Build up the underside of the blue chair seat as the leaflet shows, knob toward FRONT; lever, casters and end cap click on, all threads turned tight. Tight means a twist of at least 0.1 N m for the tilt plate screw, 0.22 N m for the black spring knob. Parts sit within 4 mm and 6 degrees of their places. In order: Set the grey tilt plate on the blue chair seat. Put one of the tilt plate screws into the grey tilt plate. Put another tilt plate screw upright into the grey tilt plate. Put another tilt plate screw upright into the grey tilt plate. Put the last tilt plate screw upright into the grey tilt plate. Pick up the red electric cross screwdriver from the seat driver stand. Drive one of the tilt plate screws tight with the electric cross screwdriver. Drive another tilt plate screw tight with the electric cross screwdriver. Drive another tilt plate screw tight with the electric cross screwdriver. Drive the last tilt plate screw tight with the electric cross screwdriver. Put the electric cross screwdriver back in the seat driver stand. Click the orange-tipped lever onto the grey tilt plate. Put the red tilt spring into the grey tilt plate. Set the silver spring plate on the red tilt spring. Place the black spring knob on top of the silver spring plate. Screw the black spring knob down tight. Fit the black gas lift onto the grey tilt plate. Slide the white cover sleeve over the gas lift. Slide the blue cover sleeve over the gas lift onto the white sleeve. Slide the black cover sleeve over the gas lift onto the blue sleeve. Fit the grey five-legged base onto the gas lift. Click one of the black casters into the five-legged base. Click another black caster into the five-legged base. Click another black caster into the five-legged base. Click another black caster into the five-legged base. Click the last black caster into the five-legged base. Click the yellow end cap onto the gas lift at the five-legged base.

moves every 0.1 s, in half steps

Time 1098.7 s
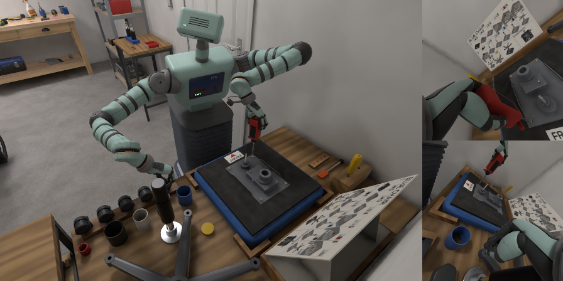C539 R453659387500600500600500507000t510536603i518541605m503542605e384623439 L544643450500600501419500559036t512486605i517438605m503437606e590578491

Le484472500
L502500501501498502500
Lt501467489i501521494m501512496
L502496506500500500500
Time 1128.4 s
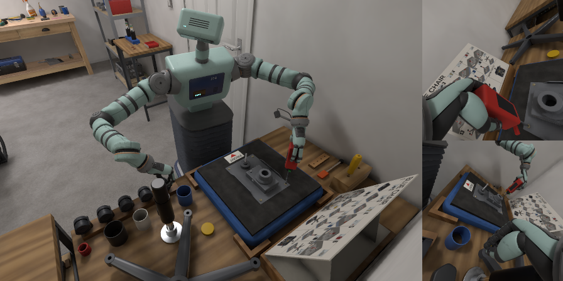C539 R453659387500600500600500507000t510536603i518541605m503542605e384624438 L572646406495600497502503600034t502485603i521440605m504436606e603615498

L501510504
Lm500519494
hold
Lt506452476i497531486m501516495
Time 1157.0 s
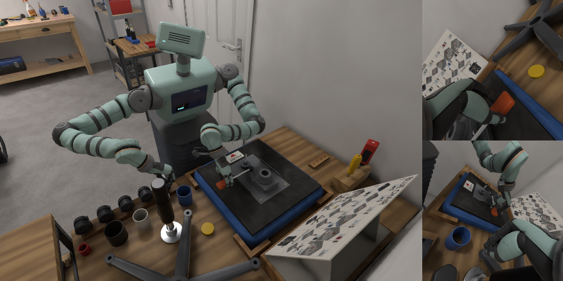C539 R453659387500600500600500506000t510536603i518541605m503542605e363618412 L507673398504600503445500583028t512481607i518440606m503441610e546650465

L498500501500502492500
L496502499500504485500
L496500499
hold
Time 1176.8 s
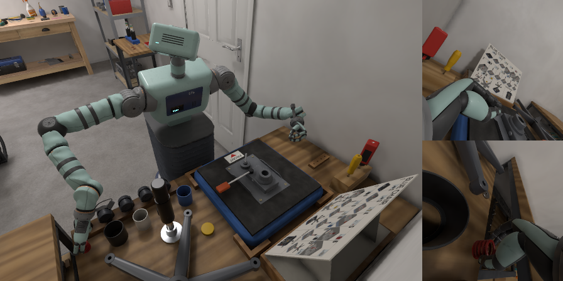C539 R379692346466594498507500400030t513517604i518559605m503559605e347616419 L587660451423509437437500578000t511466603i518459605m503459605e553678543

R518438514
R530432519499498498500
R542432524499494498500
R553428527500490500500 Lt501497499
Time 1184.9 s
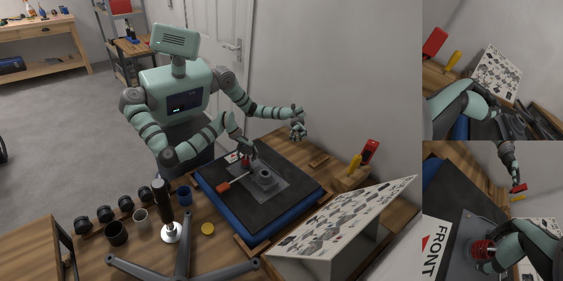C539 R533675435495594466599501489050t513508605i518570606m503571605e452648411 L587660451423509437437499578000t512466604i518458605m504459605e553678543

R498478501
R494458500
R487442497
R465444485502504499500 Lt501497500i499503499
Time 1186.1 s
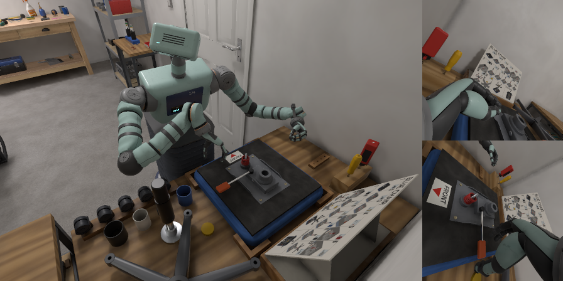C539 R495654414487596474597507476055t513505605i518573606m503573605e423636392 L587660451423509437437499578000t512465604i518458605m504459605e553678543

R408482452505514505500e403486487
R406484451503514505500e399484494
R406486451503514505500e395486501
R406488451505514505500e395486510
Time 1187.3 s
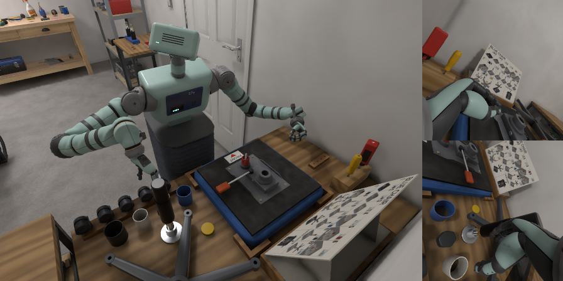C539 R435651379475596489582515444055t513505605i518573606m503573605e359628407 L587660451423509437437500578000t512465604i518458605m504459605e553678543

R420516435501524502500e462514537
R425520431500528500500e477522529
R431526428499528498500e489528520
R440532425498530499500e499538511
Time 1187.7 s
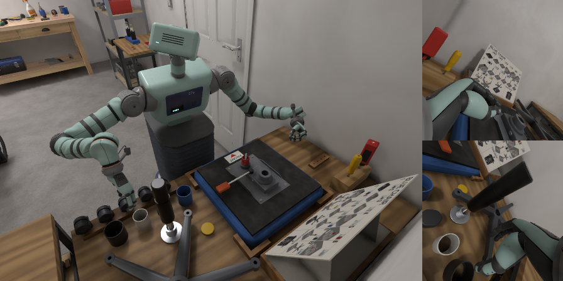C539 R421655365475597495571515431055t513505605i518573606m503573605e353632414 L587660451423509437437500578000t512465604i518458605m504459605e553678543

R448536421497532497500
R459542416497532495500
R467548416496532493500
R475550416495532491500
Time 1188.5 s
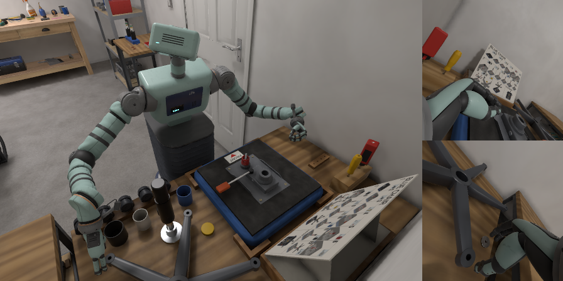C539 R409679325488599502529505405056t513505605i518573606m503573605e367648409 L587660451423509437437499578000t512465604i518458605m504459605e553678543

R493562421494526487500
R493564421494526487500
R492562425494524487500
R495546443495518491500
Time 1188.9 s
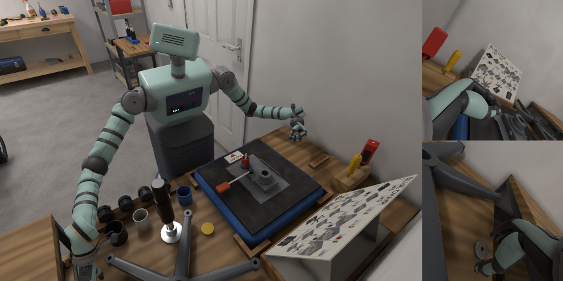C539 R407692309498600501513502401056t513505605i518573606m503573605e381651402 L587660451423509437437499578000t512465604i518458605m504459605e553678543

R498530463497512495500
R502514483497506497500
hold
hold
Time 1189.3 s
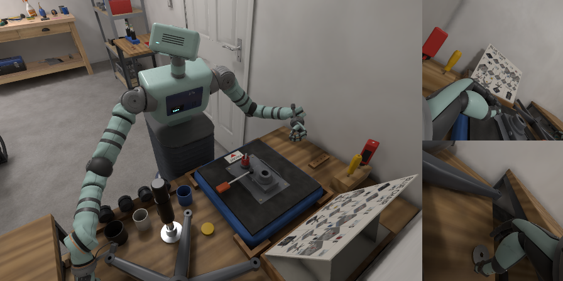C539 R407696304501600500507500400056t513505605i518573606m503573605e387650399 L587660451423509437437500578000t512465604i518458605m504459605e553678543

hold
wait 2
R501496504
hold
R501496504
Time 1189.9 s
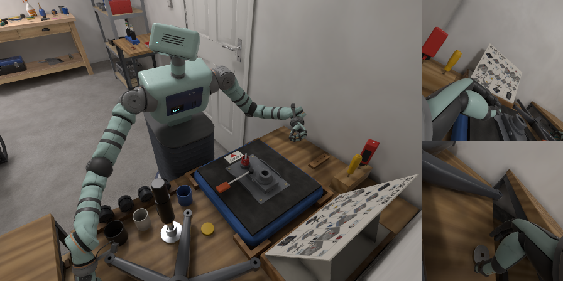C539 R407696304501600500507500400056t513505605i518573606m503573605e387650399 L587660451423509437437500578000t512465604i518458605m504459605e553678543

hold
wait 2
R494516500
R487534499
R489532499501502502500
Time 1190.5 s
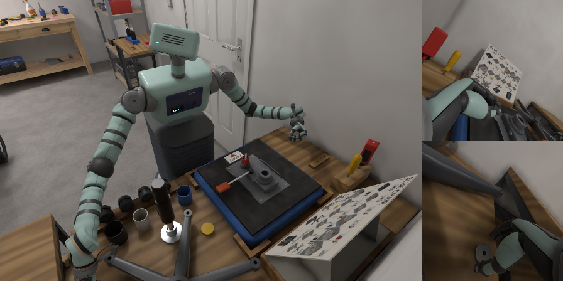C539 R406700304501600500508500400056t513505605i518573606m503573605e388650399 L587660451423509437437499578000t512465604i518458605m504459605e553678543

R494522502
R499510502
hold
hold
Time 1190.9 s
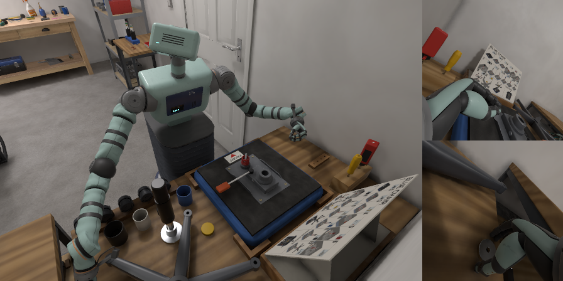C539 R405704304500600500507500400055t513505605i518573606m503573605e390650399 L587660451423509437437500578000t512465604i518458605m504459605e553678543

hold
Rt500505500i500496500m500495500
R499498504
Rt500505500i500496500m500495500
Rt500504500i500496500m500495500
Rt500504500i500496500m500495500
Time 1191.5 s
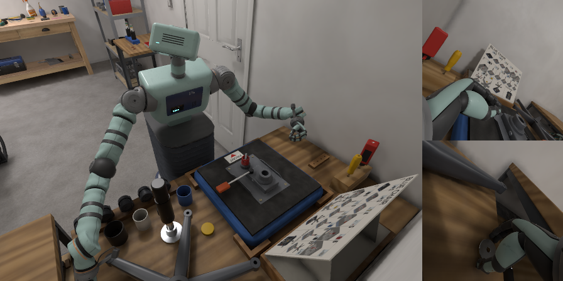C539 R405704304500600500507500400047t513510605i518570606m503569605e390651399 L587660451423509437437500578000t512465604i518458605m504459605e553678543

Rt500504500i500496500m500495500
Rt500504500i500495500m500495500
Rt500504500m500495500
Rt500499500i500495500m501500500
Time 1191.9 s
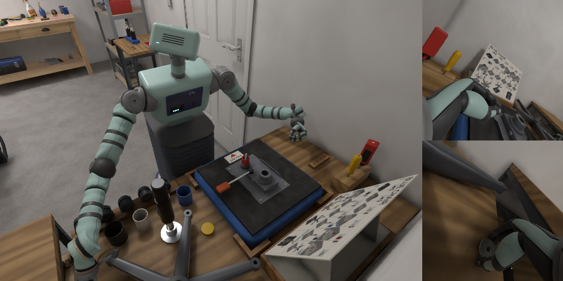C539 R405704304500600500507500400039t513513605i518566606m503563606e390651399 L587660451423509437437500578000t512465604i518458605m504459605e553678543

Ri500494500m500501500
Ri500494500
Ri500493500
Ri500493500
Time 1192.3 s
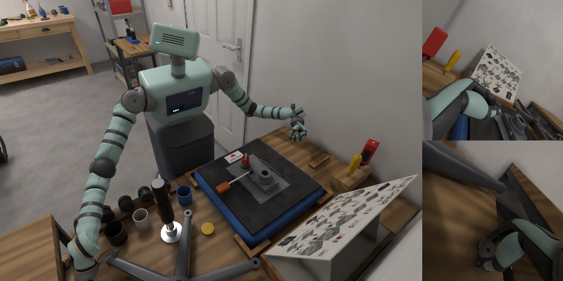C539 R405704304500600500507500400038t513512605i518561606m503564606e390651399 L587660451423509437437500578000t512465604i518458605m504459605e553678543

Rt500503500i500496499m500498500
Rt500508499i499495498m500497499
Rt500511499i499494498m500497499
hold
Ri500493499m500498500
Rt501509499
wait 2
R501494504500498500500
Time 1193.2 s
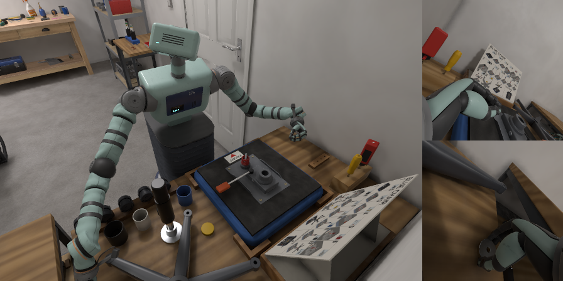C539 R405704304500600500507500400035t513514605i518560606m503562605e390651399 L587660451423509437437500578000t512465604i518458605m504459605e553678543

R503488503
R506472507
R509456510
R510446514
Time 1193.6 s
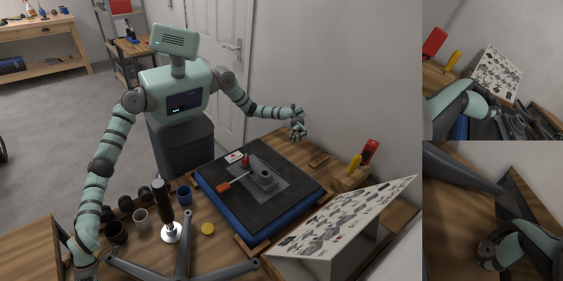C539 R407699305500600500507500400035t513513605i518560606m503562605e387651400 L587660451423509437437500578000t512465604i518458605m504459605e553678543

R512440522500498500500
R510438537500490500500
R508438552501482502500
R507442571501474504500
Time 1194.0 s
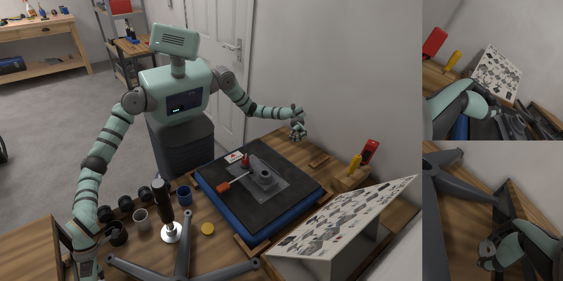C539 R409686312499600500515500401035t513513605i518560606m503562605e378651404 L587660451423509437437499578000t512465604i518458605m504459605e553678543

R505444586501468504500
R508446591501466504500
R515450593503466503500
R522456596503466503500
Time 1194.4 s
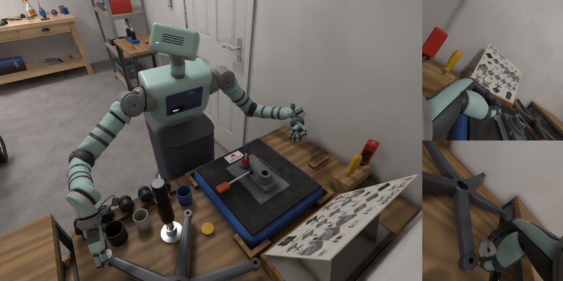C539 R411675331495600498538500408035t513513605i518560606m503562605e363649412 L587660451423509437437500578000t512465604i518458605m504459605e553678543

R528460596503468503500
R532464595503470503500
R538466593505470503500e476484517
R545470591505470503500e486486508
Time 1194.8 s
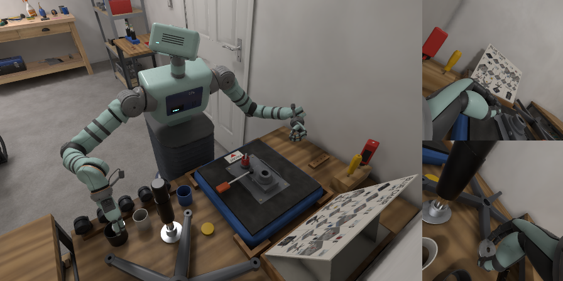C539 R418667352492600498559503419035t513513605i518560606m503562605e354645418 L587660451423509437437500578000t512465604i518458605m504459605e553678543

R551474590504472501500e490482501
R557476588504474501500e496480493
R560478585504476501500e506480484
R566478582504478501500e514478474
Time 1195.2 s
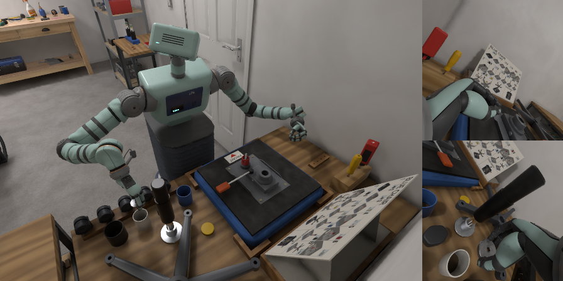C539 R430662372490600498573506432035t513513605i518560606m503562605e353641417 L587660451423509437437500578000t512465604i518458605m504459605e553678543

R569480579504478499500e526482466
R574482573504480499500e538486457
R579484570504482499500t502509499m500497499e552492449
R582486567503484497500e566500445
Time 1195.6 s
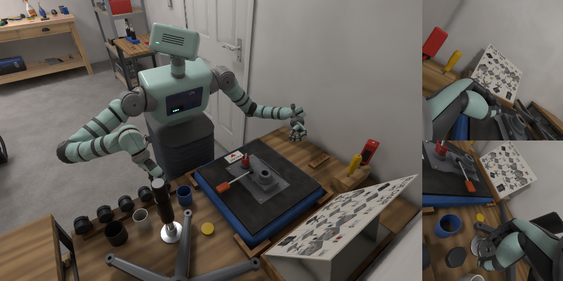C539 R446659388490599498583507444035t513513605i518560606m503562605e361637408 L587660451423509437437499578000t512465604i518458605m504459605e553678543

R585486562501486498500e580504445
R588488559501488498500e593508446
R590488558503488495500e603510452
R592492556503490495500e609512458
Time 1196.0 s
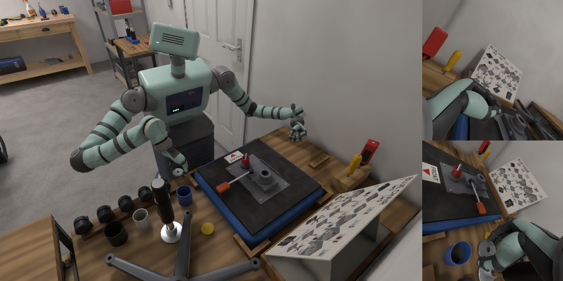C539 R462658400491600498587507451035t514513605i518560606m503562605e380638397 L587660451423509437437499578000t512465604i518458605m504459605e553678543

R593492552501492498500e615510467
R594494549501494496500e617510479
R594498549503496495500e613512488
R594502547503496495500e612512499
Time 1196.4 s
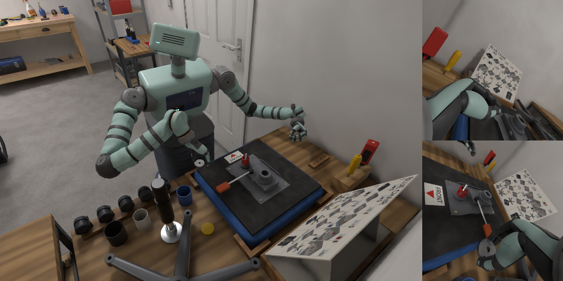C539 R483657411493600499590506456035t514513605i518560606m503562605e406639391 L587660451423509437437499578000t512465604i518458605m504459605e553678543

R595502545501496496500e606514509
R595504545500498494500e602514518
R595508545500500494500e596516526
R594512543500500494500e592518533
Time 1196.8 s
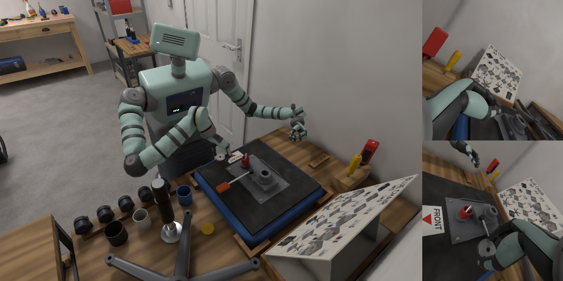C539 R507659422495600499590504458035t514513605i518560606m503562605e429641395 L587660451423509437437499578000t512465604i518458605m504459605e553678543

R593512543e587518539
R592514541500502494500t500509499
R590514540
R569510531501500496500
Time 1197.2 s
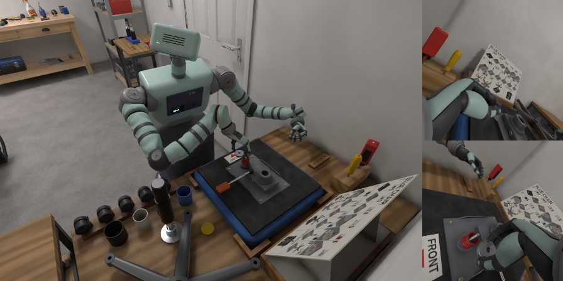C539 R528663432498600499590502457035t514513605i518560606m503562605e448643404 L587660451423509437437499578000t512465604i518458605m504459605e553678543

R545504521501500496500
R521500509
hold
R498498501499500498500
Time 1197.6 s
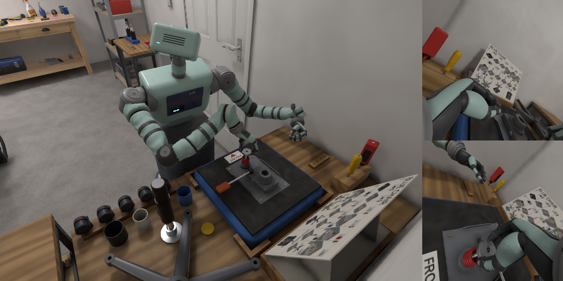C539 R534664434499600500590501457035t514513605i518560606m503562605e452643408 L587660451423509437437499578000t512465604i518458605m504459605e553678543

hold
hold
R496500501506500498500
R496504499510500499500
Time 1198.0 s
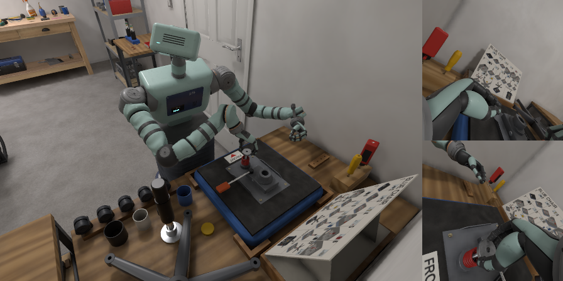C539 R534664435500600500590500457035t514513605i518560606m503562605e452644408 L587660451423509437437499578000t512465604i518458605m504459605e553678543

R495504497508500500500
R496504499
R496504501
R498502501t499509499
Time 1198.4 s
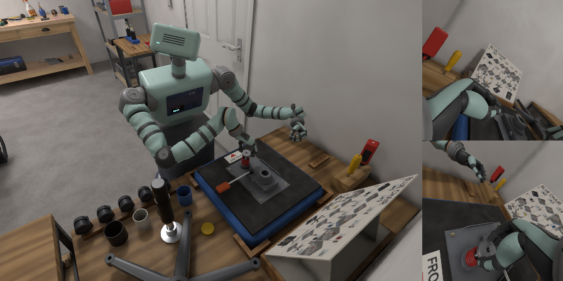C539 R534666434500600505590502457035t513513605i518560606m503562605e451645408 L587660451423509437437499578000t512465604i518458605m504459605e553678543

R498504501
R498504501
hold
hold
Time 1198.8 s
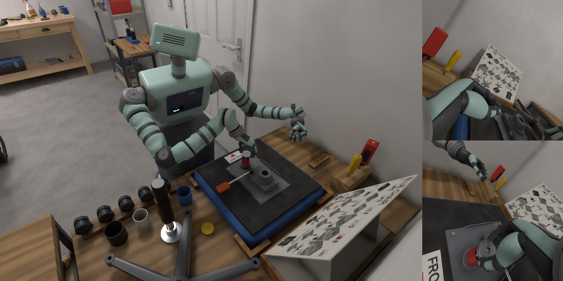C539 R534667434500600505590502457035t513513605i518560606m503562605e451646408 L587660451423509437437499578000t512465604i518458605m504459605e553678543

R496504501
R496512499
R498512499501500502500
R498508501
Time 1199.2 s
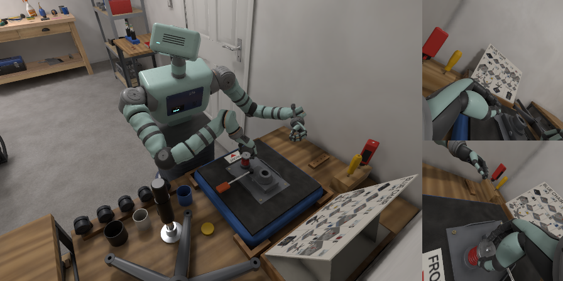C539 R534670434499600505590503457035t513513605i518560606m503561605e450647408 L587660451423509437437499578000t512465604i518458605m504459605e553678543

R496504501
R496502501
R498500501
hold
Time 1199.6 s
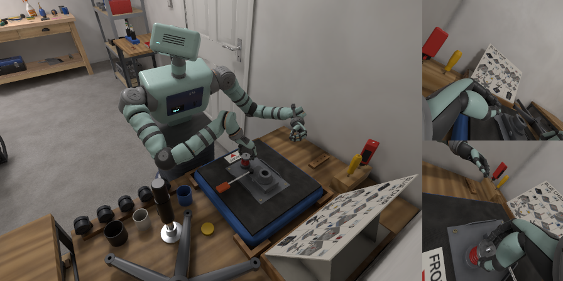C539 R534671434499600505590503457035t512513605i518560606m503561605e450648408 L587660451423509437437499578000t512465604i518458605m504459605e553678543

hold
Rt501510499i499494499m501499500
hold
R496498499
R495498497
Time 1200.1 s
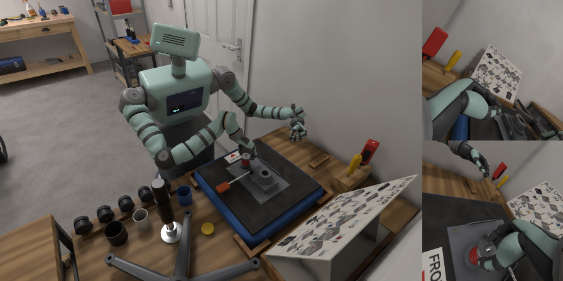C539 R534671434499600505590503457035t513513605i518560606m504562605e450648408 L587660451423509437437499578000t512465604i518458605m504459605e553678543

hold
hold
Rt500507499i499495499
Rt500502500i500498500m500499500
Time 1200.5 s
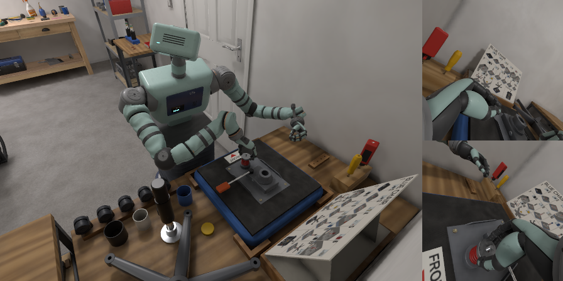C539 R534671434499600505590503457035t514513605i518560606m504562605e450648408 L587660451423509437437499578000t512465604i518458605m504459605e553678543

Rt500499500i500501500m500501500
Rt500499500i500501500m500502500
Rt500498500i500502500m500503500
R496496501t500498500i500502500m500503500
Rt499495500i500507500m500505500
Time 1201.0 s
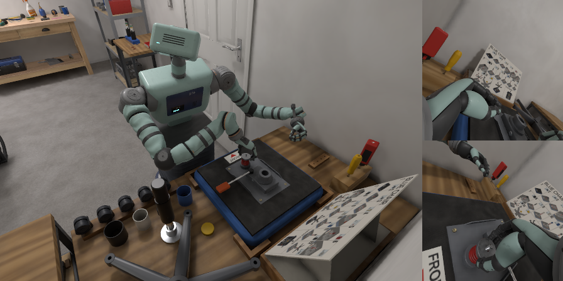C539 R533671434499600505590503457041t514511605i518563606m504565605e449648408 L587660451423509437437499578000t512465604i518458605m504459605e553678543

Rt499492499i500512499m500509500
Rt499495499i500510499
hold
Ri500501500
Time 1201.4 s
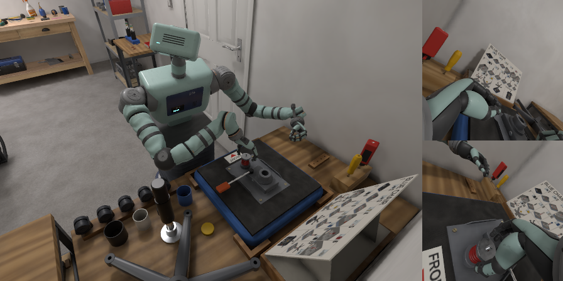C539 R533671434499600505590503457057t513505604i518574605m504573605e449648408 L587660451423509437437499578000t512465604i518458605m504459605e553678543

hold
hold
R499490502t500496500i500504500m500505500
R499480502t500494500i500506500m500506500
R496462501
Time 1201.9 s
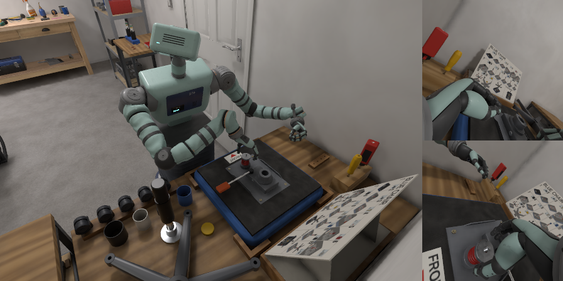C539 R534669434499600505590503457065t513501604i518578605m504578605e450647408 L587660451423509437437499578000t512465604i518458605m504459605e553678543

R487454497
R462474481498498499500
R437502467495496497500
R420520457493498498500
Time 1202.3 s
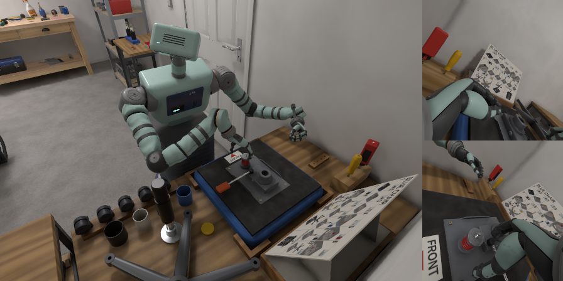C539 R526665430500600503591501458068t513499604i518580605m504579605e443646403 L587660451423509437437499578000t512465604i518458605m504459605e553678543

R415526455494498500500
R413528455494496500500e402530483
R413526455496496499500e397528488
R411522454496496501500e394518491
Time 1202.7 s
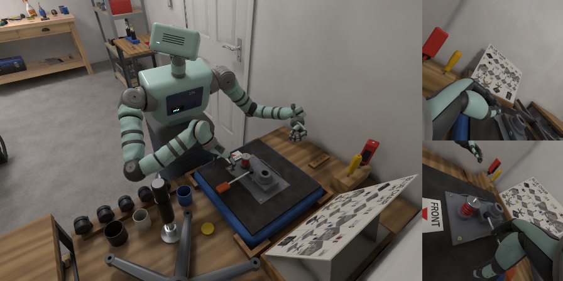C539 R508671419502600499592498460068t513499604i518580605m504579605e422652398 L587660451423509437437500578000t512465604i518458605m504459605e553678543

R411520454496496501500
R411516454496496501500
R409514456498496501500
R407512457498496501500
